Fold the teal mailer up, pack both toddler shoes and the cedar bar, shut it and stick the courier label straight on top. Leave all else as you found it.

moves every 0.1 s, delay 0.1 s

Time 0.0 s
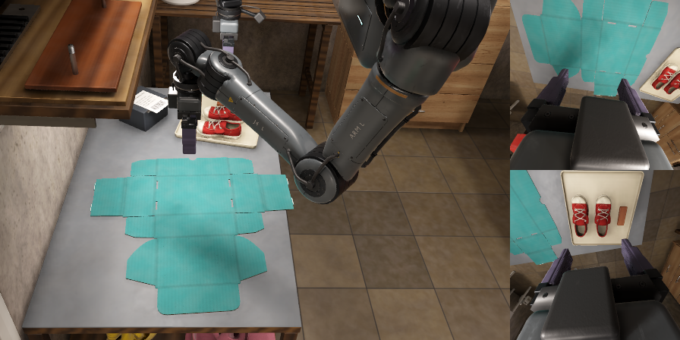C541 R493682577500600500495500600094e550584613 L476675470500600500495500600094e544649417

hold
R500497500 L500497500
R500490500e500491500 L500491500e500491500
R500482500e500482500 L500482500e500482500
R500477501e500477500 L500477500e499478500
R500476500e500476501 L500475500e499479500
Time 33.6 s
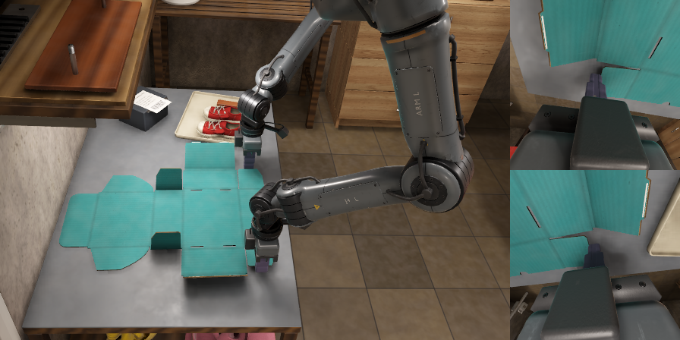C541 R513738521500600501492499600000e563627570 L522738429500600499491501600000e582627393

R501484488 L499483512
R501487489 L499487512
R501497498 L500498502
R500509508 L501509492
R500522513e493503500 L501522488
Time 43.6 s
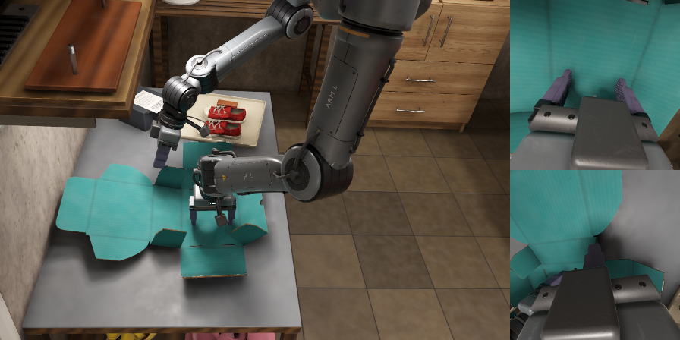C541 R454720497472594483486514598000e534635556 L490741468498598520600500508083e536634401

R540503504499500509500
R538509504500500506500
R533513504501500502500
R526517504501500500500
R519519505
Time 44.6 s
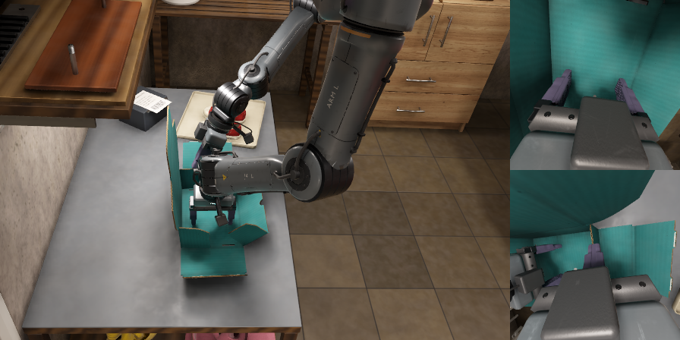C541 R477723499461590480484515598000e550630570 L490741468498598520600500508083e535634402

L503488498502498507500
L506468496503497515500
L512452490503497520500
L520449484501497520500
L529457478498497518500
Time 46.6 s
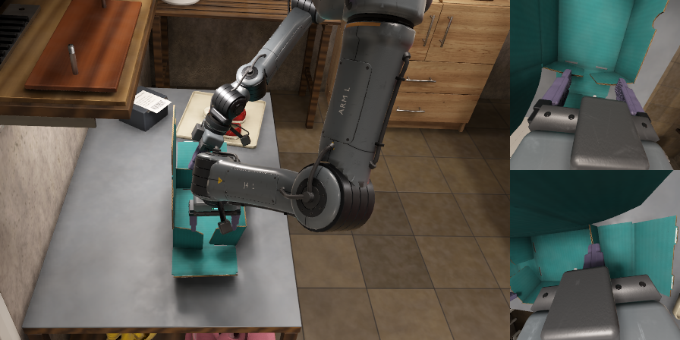C541 R475724500460589481484514598000e549631570 L491722446498598521599499510084e537624374

L499512499
hold
hold
hold
R496488509496501496540 L501509500500501502481
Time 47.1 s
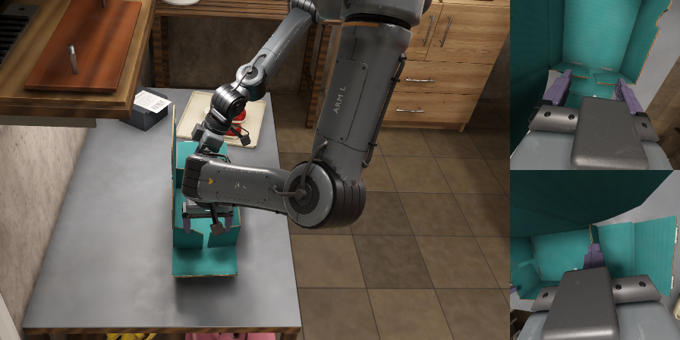C541 R475724500460590481484514598000e549631570 L488723446499598521599498511083e534624376

R493475520492502494540 L497509500
R498480540493502495540 L496508502499500502500
R506494555494502498540e511479537 L497508501
R509502562494502499540
R509504562494501499540
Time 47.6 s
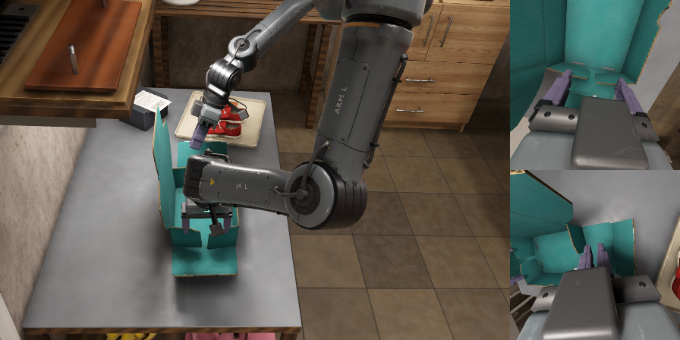C541 R475717518465589472489526596019e553624582 L487723445497598521600501510082e534624376

R509508560495501498530
R509514555497501496500
R506530536503498491500
R502543514508496486500
R499534487509496487500
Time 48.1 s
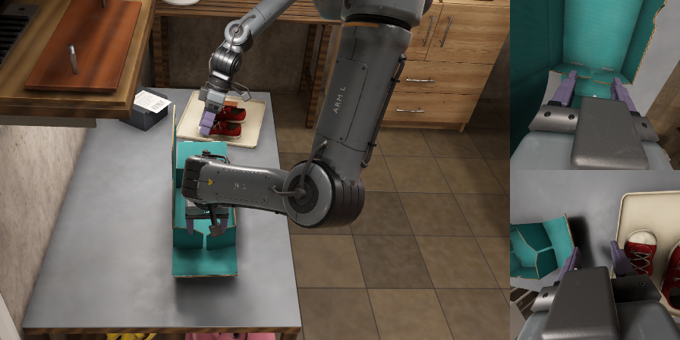C541 R478728545475592470492529595056e551616594 L488724446499598521600499510065e533625377

R501519471507497490500
R503514465500498492500
R502514465492498494500
R501511471484498495500
R499497487478499495500
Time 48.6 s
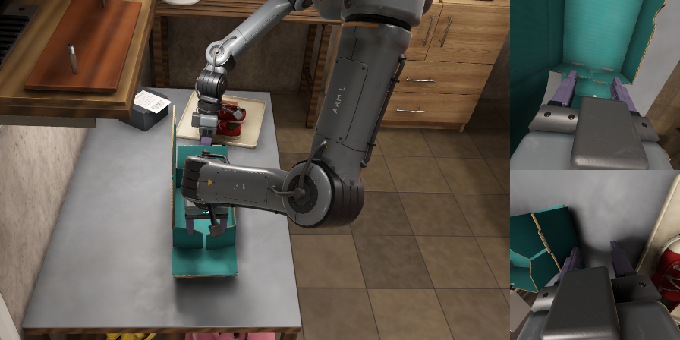C541 R480738530493594467491532594055e540627581 L487724445499598521600499510064e533625377

R500492491474498494500
R501491486472498494500
R501491483473498495500
R501491481476497496500
R500493481483498497500e458500482
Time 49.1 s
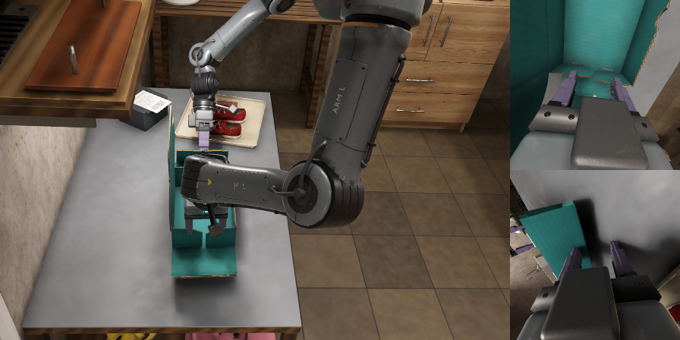C541 R480735524504571430494570571055e525628576 L487724445499598521600499510064e533625377

R500497481490500499500
R501499480495500500500
R502498478
R502494481504500500500
R502490486508500500500
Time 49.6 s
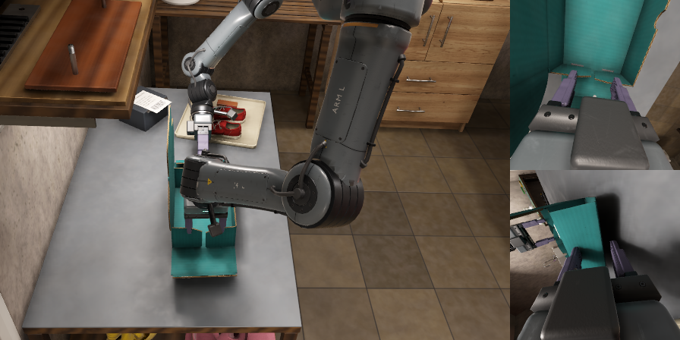C541 R481732514507557418495582557055e514629569 L487723446499598521600499510065e533625377

R502486488510500501500
R501484485511500501500
R501486483512500501500
R501490481512500501500
R501494481512500501500
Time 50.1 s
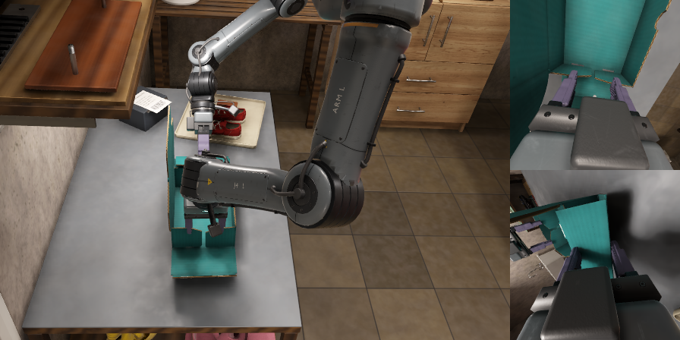C541 R481724506506573432493568573057e531629575 L487724446498598521600500510063e533625377

R501497481513500501500
R501499483513501501500
R501501484512501502500
R500504485513502506500
R499507486514505511500
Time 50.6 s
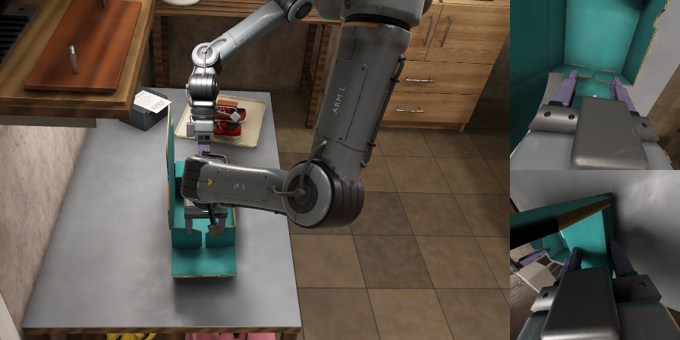C541 R482723498504586449493552585056e536631572 L487724446498598521600500510063e533625377

R498512491514507515500
R498517496513507517500
R498520499511506518500
R498520501510505518500e503502492
R498519501511504515500e498505485
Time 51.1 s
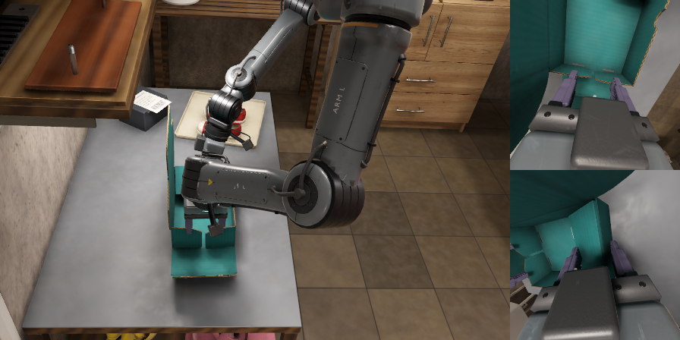C541 R481730493475592470491529595056e544632569 L487724446498598521600500510063e533625376

R498519502513503512500e495508478
R499517501515501507500
R500513502516500503500
R501510502510500502500
R501508499
